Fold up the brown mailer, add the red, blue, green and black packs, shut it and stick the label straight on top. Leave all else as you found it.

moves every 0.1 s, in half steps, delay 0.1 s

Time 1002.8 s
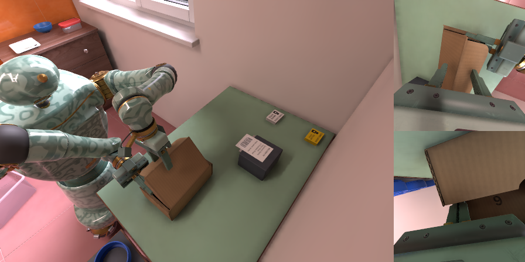C549 R459651317573520435567496574003e393585315 L469637333516598488422520559053e466608408

L503508499502500501497
hold
R499496502501500498511 L502502501500498500497
L502502501499498497500
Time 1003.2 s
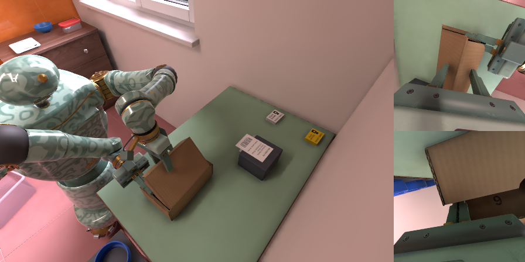C549 R459651317573520434567496574003e393585315 L469638333514598489422518560048e466608407

hold
R497500501498500499500
R496500502
R485496512
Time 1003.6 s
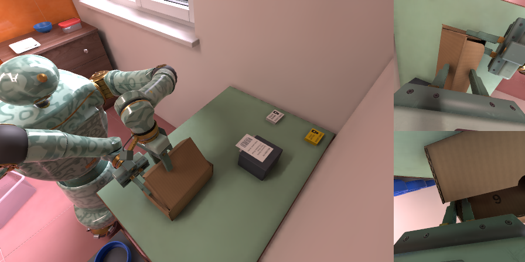C549 R459651317573519434567496574014e393585315 L469638333515598489422519559048e466608407

R474492524
R462490535
R457488539
R464490532
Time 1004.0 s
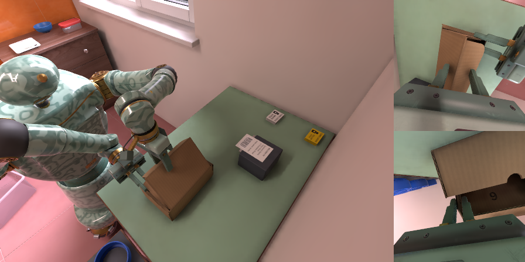C549 R453650322573519435567496574014e392582320 L469638333515598489422519559048e466608407

R477494518501498503500
R489498503502492508500
R497500489507482516500
R501502479510472525500
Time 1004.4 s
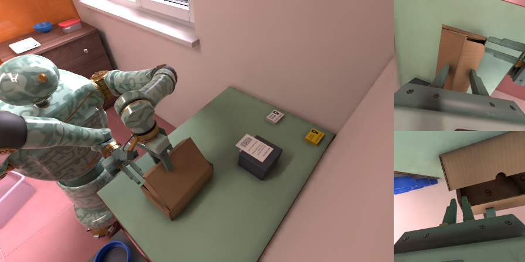C549 R449649325575523438564497576014e389579316 L469638333515598489422519559048e466608407

R501502475510464532500
R499504471513458536500e431500361
R497504470513456539500e418512359
R497504470513456539500
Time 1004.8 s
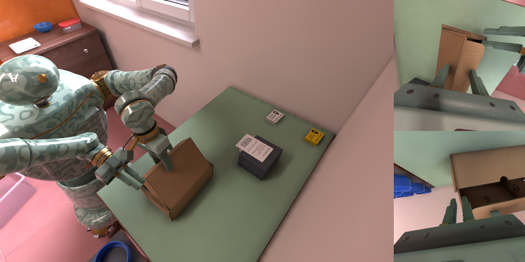C549 R449649320580546461542503591014e376579289 L469638333515598489422519559048e466608407

R499504471513456539500e420542386
R514502471512462533500e439550408
R529502469510470525500e468542445
R543504473506482513500e497526479
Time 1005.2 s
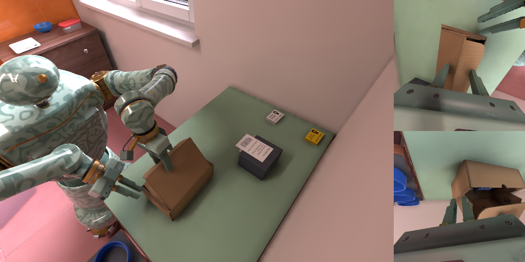C549 R451650314573568489514501599014e364588271 L469638333515598489422519559048e466608407

R548504480
R535512489
R519516496500500500500
R507518500
